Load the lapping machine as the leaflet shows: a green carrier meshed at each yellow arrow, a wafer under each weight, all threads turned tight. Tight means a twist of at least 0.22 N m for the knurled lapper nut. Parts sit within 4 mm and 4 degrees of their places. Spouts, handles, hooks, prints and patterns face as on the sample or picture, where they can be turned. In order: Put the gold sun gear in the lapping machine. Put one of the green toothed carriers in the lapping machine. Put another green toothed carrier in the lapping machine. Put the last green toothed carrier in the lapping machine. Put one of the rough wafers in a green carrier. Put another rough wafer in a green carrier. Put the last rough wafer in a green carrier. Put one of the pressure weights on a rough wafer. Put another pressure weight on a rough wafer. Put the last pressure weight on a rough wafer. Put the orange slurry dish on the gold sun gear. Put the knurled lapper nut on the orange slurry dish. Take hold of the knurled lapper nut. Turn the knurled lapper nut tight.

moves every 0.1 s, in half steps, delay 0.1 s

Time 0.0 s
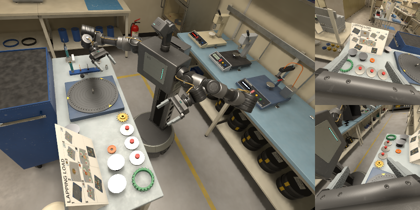C548 R445691493572548450445496417110e392693582 L532679389420545460457503590110e647661412

hold
B496500500
B487500500
B474500500
B462500500
B452500500
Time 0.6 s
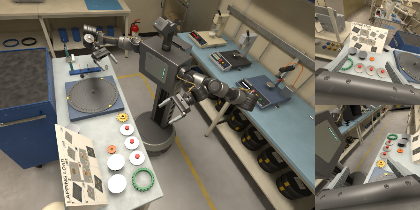C548 R449691497572548450445496417110e396693586 L536679394420546460457503590110e651661416

B443500500
B437500499
B434500499
B436500500
B438500500
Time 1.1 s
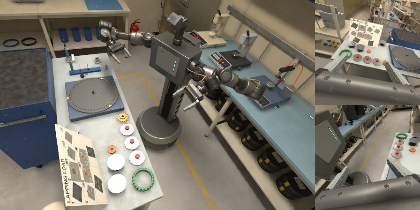C548 R471691522572548450445496417110e416693608 L558679418420545460457503590110e671661438

B443500500
B451500500
B462500500
B475500500
B487500500
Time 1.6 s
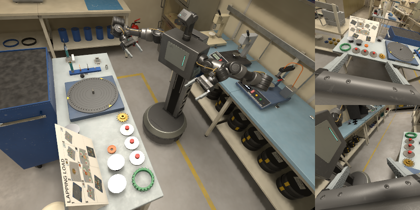C548 R489691541572548449445495417110e435693629 L577678438420545460457503590110e690661459

B498500496
B505500487
B510500474
L496500501 B513500462
R497500503 B517499452
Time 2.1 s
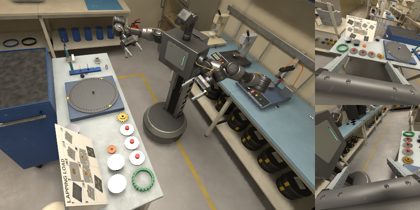C548 R486691545569548446440496420110e438693635 L568679437418545464462503592110e687661456

R497500503 L496500501 B520499442
B523499434
B525498429
R500500503 L498500501 B526498424
B527498421
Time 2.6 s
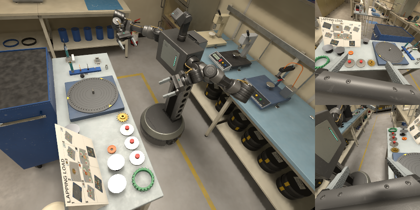C548 R472691563555548431423496436110e445693660 L526679439412545485484503599110e649660431

L498498504 B527498422
B528498421
B527498424
B525498430
B522498436
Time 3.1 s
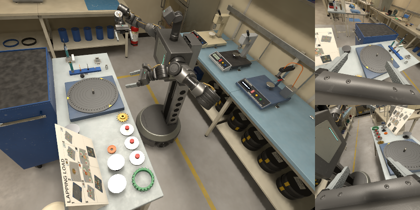C548 R460691588533548419408496460110e463693689 L477679454411545510513503599110e592660412

R501500502 B519499446
L504498499 B516499455
B512499465
R502498496 L503500497 B508499476
B504500488
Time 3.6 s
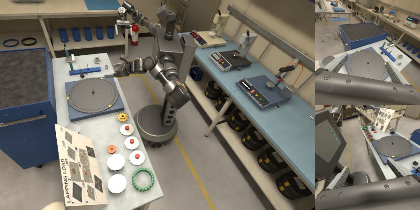C548 R456691605518548414403496477110e479693705 L450679470415545525530503595110e552660408

R503498497 L506498498
R503500497
hold
hold
hold
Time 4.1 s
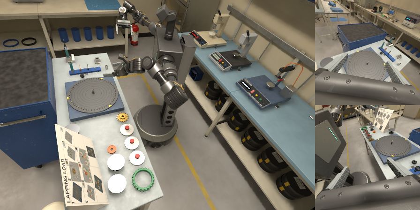C548 R457691606517548414403496478110e480693707 L449679471415545526531503595110e548661408

hold
hold
L502500499
hold
hold
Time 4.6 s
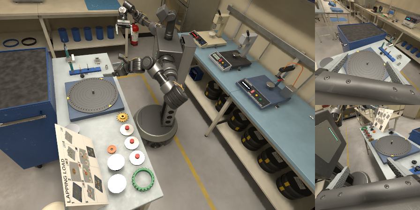C548 R457691606517548414403496478110e481693707 L449679471415545526531503595110e548661408

hold
L500498500
L502492499501500502500
L503480497504498505500
L505468496508498509500
L506454495510496512500
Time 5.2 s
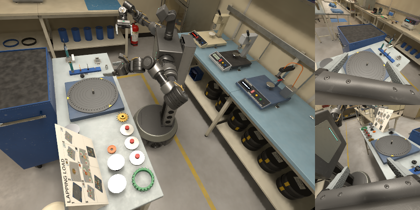C548 R457691606517548414403496478110e481693707 L449676470414543527530502595110e548662408

L508444494512496514500
L512430493514496517500
L519422492518498521500
L526414491521498525500
L534406490523498525500
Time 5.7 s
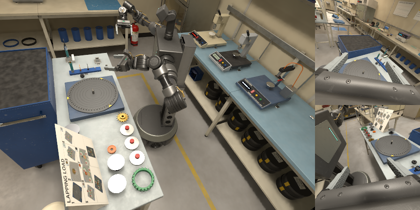C548 R457691606517548414403496478110e481693707 L452660469408526529528494596110e549669406

L539404491525500526500
L548400491526502528500
L556398492527504529500e469550497
L563398491530508530500e460544499
L573400494531512531500e448538500
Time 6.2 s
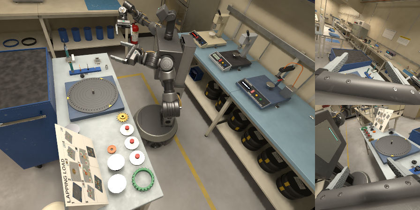C548 R457691606517548414403496478110e481693707 L464636466406497533532480592110e545681405

L579408494530514530500e443532501
L584412497527516529500e437520503
L588418505523518533500e427512506
L595418520510524543500e411506515
L602422537498526557500e396504522
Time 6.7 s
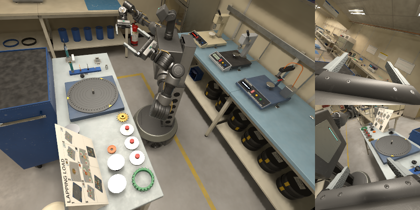C548 R457691606517548414403496478110e481693707 L485613466416464541552471581110e531687405

L605428547490524563500e388490529
L608438551487522566500e386476536
L609448549486520564500e391462542
L608458545488516560500e405450546
L600468539491514555500e416444547
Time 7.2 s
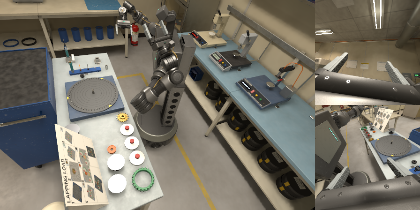C548 R456691606517548414403496478110e480693707 L511597477453434559571511569110e505684413

L596478534490514550500e429444546
L584482529492512543500e444446542
L573490525492510538500e453452540
L559494518494508531500e464456535
L546498514497506524500e473466528
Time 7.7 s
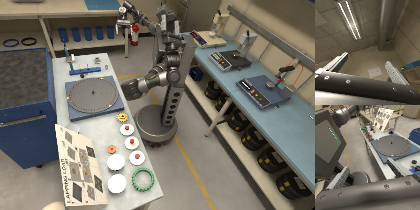C548 R457691606517548414403496478110e481693707 L532593484487427567567543560110e489670423

L532498510499504517500e484476518
L518498506e491486511
hold
L502500499
L500500500500500500500
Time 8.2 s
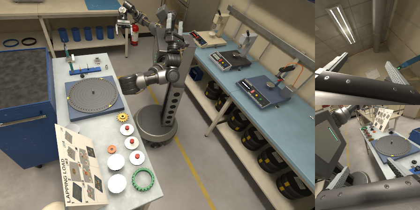C548 R457691606517548414403496478110e480693707 L538593486495427568564550558110e485664427

hold
L500500500500500500460
L496506495500504500460
L491514492499508498460e485532504
L474532485495514494460e474572506
L461552475489518491469
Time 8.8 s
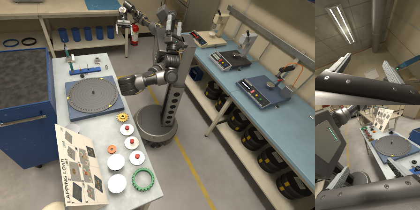C548 R457691606517548414403496478110e480693707 L537594485497427568566550556086e484667428

L446572464484516484500
L435584460479508481500e494626505
L431588461476496478500e522626486
L432588460476488478500e556620474
L434582462475480477500e583614459
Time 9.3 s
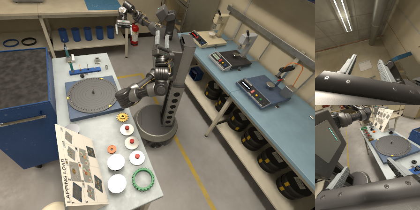C548 R456691606517548414403496478110e481693707 L522614476491439579577546544062e480695430

L435576463475476477500e602598454
L439570468476474478500e609574456
L446566470479472478500e613560460
L444564471479470475500e621550461
L446562470481470474500e624536467
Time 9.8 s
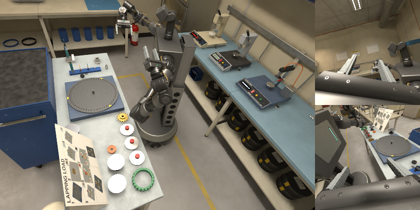C548 R456691606517548414403496478110e481693707 L507632468464459584575541552062e503718420

L449560470482470476500e616524473
L450558469482470476500e611514477
L450558469484470474500e607504481
L450560469485472473500e598496486
L450562469485472473500e590490489
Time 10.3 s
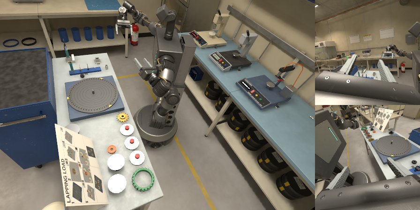C548 R457691606517548414403496478110e481693707 L494647460438481576569534564062e532723414

L452560467487472472500e580482490
L453560469487470472500e576474491
L456560469488472471500e567472493
L456560469490472472500e560468494
L457558468491470471500e555466493
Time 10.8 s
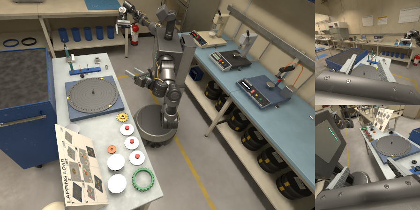C548 R457691606517548414403496478110e481693707 L482662452420506560559526576062e551719411

L459558469492470472500e547462494
L461558470492470472500e543456495
L461560470494472471500e537456495
L463564471496472470500e528448492
L463568471496472470500e519446492
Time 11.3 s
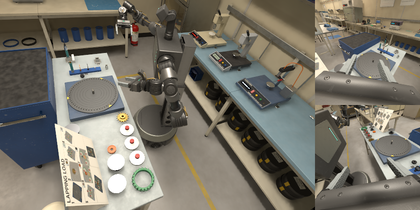C548 R457691606517548414403496478110e481693707 L472677444412530538544518588062e563710410

L466570471496472470500e508446491
L468576475497472469500e491450489
L472580479499474467500
L476586484499476467500
L480594488500476466500
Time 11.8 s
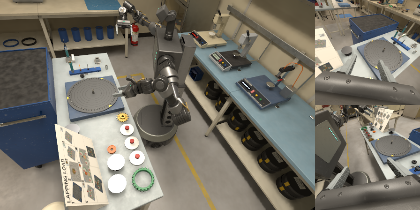C548 R457691606517548414403496478110e480693707 L464695438418554517527511596062e564698408

L490604498499482464500
L502614509500488463500
L514616520500496463500
L523616528500500463500
L531614534500504466500
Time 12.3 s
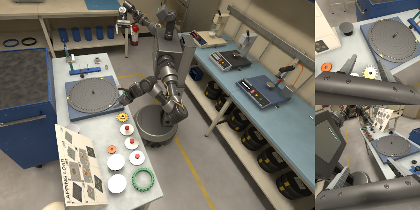C548 R457691606517548414403496478110e480693707 L463723440437577509519504598062e556691406

L535606536500504472500
Re500498500 L534590531499502477500e480504498
L528572527499502483500
L518546519499502490500
L512526511500502494500
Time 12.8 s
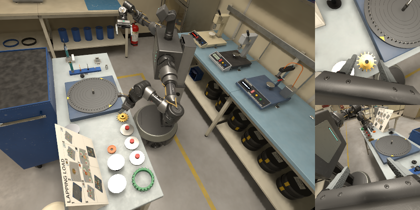C548 R457691606517548414403496478110e481693707 L471746447454588509521501598062e551690405

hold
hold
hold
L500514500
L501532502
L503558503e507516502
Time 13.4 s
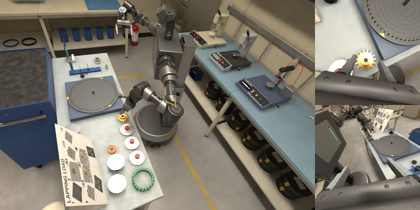C548 R457691606517548414403496478110e481693707 L472748448455589510522500598062e550690405

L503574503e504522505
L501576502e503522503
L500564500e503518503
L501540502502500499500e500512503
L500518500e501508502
